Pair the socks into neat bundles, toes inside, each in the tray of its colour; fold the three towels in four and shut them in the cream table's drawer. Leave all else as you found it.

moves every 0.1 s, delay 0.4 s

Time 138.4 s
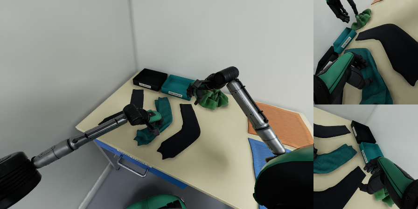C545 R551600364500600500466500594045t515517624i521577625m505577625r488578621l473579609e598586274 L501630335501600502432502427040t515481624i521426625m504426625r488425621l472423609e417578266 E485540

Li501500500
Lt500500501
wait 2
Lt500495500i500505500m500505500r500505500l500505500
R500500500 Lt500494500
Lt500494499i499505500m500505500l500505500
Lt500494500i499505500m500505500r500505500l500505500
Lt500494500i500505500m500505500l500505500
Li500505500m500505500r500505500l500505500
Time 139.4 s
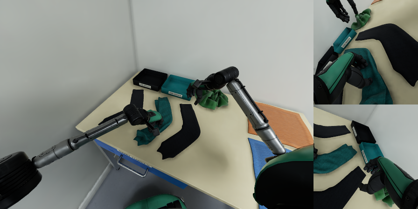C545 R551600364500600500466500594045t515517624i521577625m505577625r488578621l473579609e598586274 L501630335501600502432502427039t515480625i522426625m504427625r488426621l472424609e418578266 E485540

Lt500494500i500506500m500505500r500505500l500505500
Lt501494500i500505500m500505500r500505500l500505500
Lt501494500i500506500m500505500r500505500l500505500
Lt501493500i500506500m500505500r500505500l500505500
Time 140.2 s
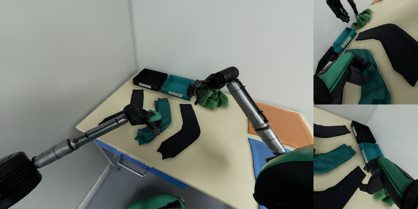C545 R551600364500600500466500594045t515517624i521577625m505577625r488578621l473579609e598586274 L501630335501600502432502427015t515469625i521439626m504439625r488438621l472437609e418578266 E485540

Lt501494498i500508498m500506499r500505500l500505500
Li500503499m500506500r500505500l500506500
Lm500507499r500505500
Lt501493498i499504499m500503499r500504500
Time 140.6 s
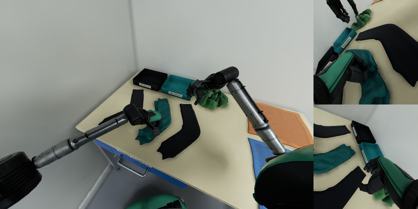C545 R551600364500600500466500594045t515517624i521577625m505577625r488578621l473579609e598586274 L501630335501600502432502427005t514464626i521444627m504444626r488444622l472443609e417578266 E485540

Lt502478493i498512496m501505497
Lt504463483i498521491m501509494
Lt507454474i498526487m501512492
Li498526487m501513492
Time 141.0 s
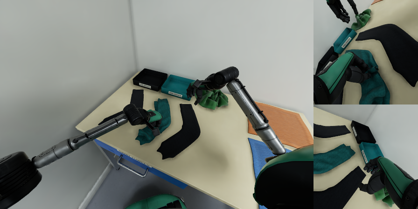C545 R551600364500600500466500594045t515517624i521577625m505577625r488578621l473579609e598586274 L501630335501600502432502427003t514465626i522446626m504448627r488450622l472450609e417578266 E485540

hold
hold
hold
Lt506456475
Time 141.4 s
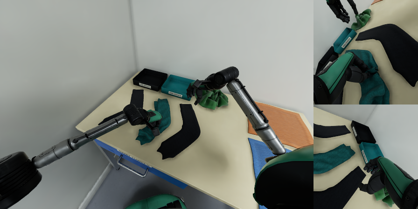C545 R551600364500600500466500594045t515517624i521577625m505577625r488578621l473579609e598586274 L501630335501600502432502427001t513463625i520447626m503447626r487452622l472451609e417578266 E485540

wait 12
L500499500
L501496500500500499500
L502490501502499498500
L502486502503499498500
L502481504503499498500
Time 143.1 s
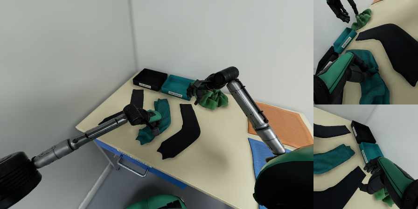C545 R551600364500600500466500594045t515517624i521577625m505577625r488578621l473579609e598586274 L501630335501600502432502427000t515462625i522447626m506447626r487452622l472451609e417578266 E485540

L503480505503499497500
L504479506503499496500
L505480506504499496500
L505480506504499497500e499495504
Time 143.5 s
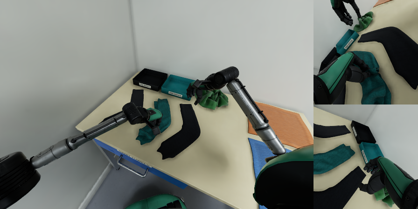C545 R551600364500600500466500594045t515517624i521577625m505577625r488578621l473579609e598586274 L502626336503600504433505426000t515462625i522447627m506446626r487452622l472451609e417578266 E485540

L506482506504499497500e499496504
L506482508505499496500e500498503
L507483509506499495500e501500501
L507483510506499494500
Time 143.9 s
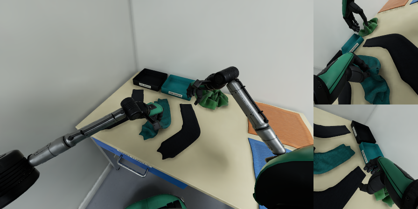C545 R551600364500600500466500594045t515517624i521577625m505577625r488578621l473579609e598586274 L504618339508599509434512426000t515462625i522447627m506446626r487452622l472451609e416577266 E485540

L507484510506499495500
L508485511506499495500m499515492
L509485512506499495500
L509487512505499495500
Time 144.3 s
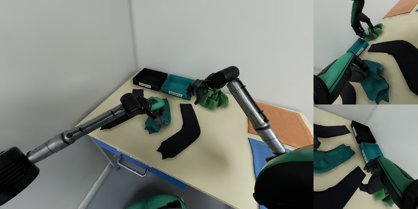C545 R551600364500600500466500594045t515517624i521577625m505577625r488578621l473579609e598586274 L507610342513598516436521426000t515461625i522446627m506446626r487452622l472451609e416575267 E485540

L507489511505499496500
L506492508504499497500
L504495506503499498500
L502497503
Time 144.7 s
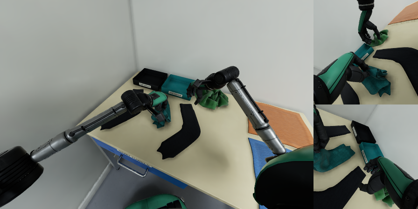C545 R551600364500600500466500594045t515517624i521577625m505577625r488578621l473579609e598586274 L510604347520595524439531427000t515459624i522446627m508446627r488453622l472451609e418576268 E485540

L500499501501500499500
hold
hold
hold
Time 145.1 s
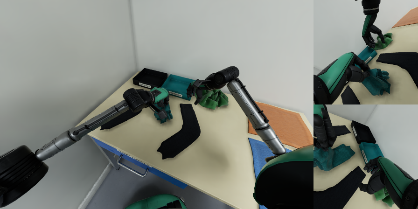C545 R551600364500600500466500594045t515517624i521577625m505577625r488578621l473579609e598586274 L512601351523593529442537428000t515459624i522446627m508446627r488453622l472451609e420576269 E485540

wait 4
L499500498501500499500
L497500496502500498500
L494501493504501496500
L492501490506501495500
L490502487508501494500
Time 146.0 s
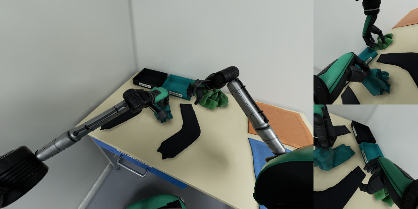C545 R551600364500600500466500594045t515517624i521577625m505577625r488578621l473579609e598586274 L512601351524593530442538428000t515459624i522446627m508446627r488453622l472451609e420576269 E485540

L489502486509501493500
L489503485509501492500
L489503486509502492500
L490503487508502493500
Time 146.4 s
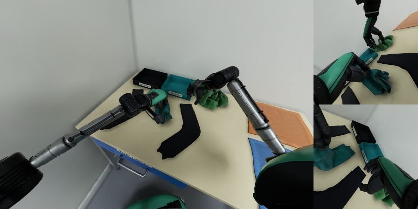C545 R551600364500600500466500594045t515517624i521577625m505577625r488578621l473579609e598586274 L510602348528590534443544431000t515459624i522446627m508446627r488453622l472451609e417579264 E485540

L491502489507501494500
L494501491505500495500
L495501494504500497500
L497500497
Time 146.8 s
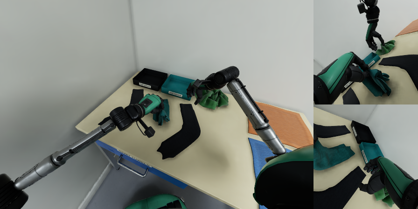C545 R551600364500600500466500594045t515517624i521577625m505577625r488578621l473579609e598586274 L507602343537582544447558438000t515459624i522446627m508446627r488453622l472451609e411585254 E485540

hold
hold
hold
hold
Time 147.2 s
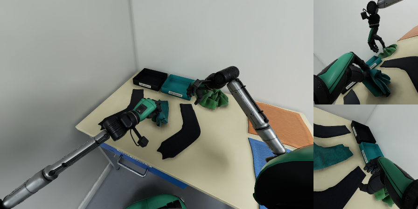C545 R551600364500600500466500594045t515517624i521577625m505577625r488578621l473579609e598586274 L504602340543575550451566443000t515459624i522446627m508446627r488453622l472451609e409589246 E485540

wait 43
L500502499500500499500
L499504498
L497506497501500499500
L496507495
L495510493501500499500
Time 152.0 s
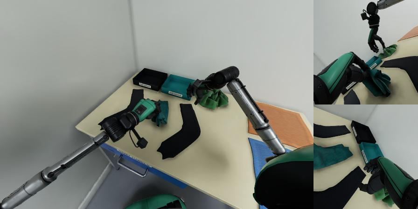C545 R551600364500600500466500594045t515517624i521577625m505577625r488578621l473579609e598586274 L504603339543575551451567444000t515459624i522446627m508446627r488453622l472451609e409589246 E485540

L494510493502500499500
L493511493
L493510493
L493509492499500500500
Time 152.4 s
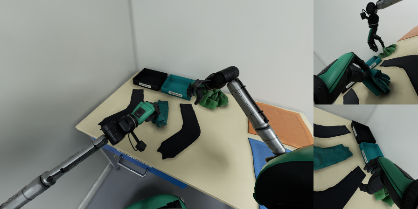C545 R551600364500600500466500594045t515517624i521577625m505577625r488578621l473579609e598586274 L503605338544574551452568444000t515459624i522446627m508446627r488453622l472451609e409590243 E485540

L493508491
L493508491498500501500
L492507491498500502500
L491507491498500502500
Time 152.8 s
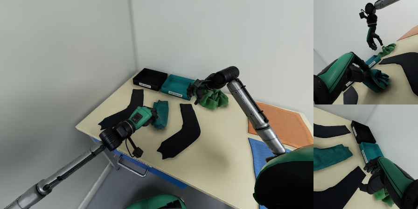C545 R551600364500600500466500594045t515517624i521577625m505577625r488578621l473579609e598586274 L500609335545572553453569445000t515459624i522446627m508446627r488453622l472451609e407591239 E485540

L492507491498500502500
L492508491
L492507491498501502500
L492507492496500503500
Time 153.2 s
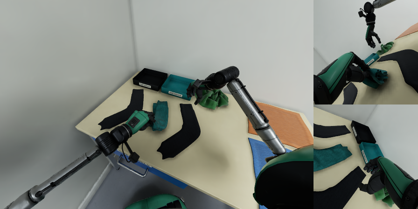C545 R551600364500600500466500594045t515517624i521577625m505577625r488578621l473579609e598586274 L497612331543574551451567444000t515459624i522446627m508446627r488453622l472451609e405591235 E485540

L493507493494500505500
L493508493493500506500
L493507493493500506500
L493507493493500506500
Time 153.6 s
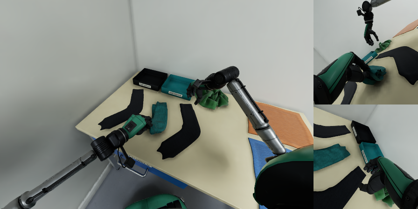C545 R551600364500600500466500594045t515517624i521577625m505577625r488578621l473579609e598586274 L493616328542577548449564442000t515459624i522446627m508446627r488453622l472451609e402589232 E485540

L494508493493500506500
L495507493494500506500
L495507494495500505500
L496506495496500504500
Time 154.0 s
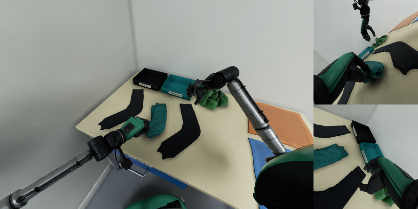C545 R551600364500600500466500594045t515517624i521577625m505577625r488578621l473579609e598586274 L490619325535584541445554436000t515459624i522446627m508446627r488453622l472451609e398586233 E485540

L497504497497500503500
L499501498498500501500
hold
hold
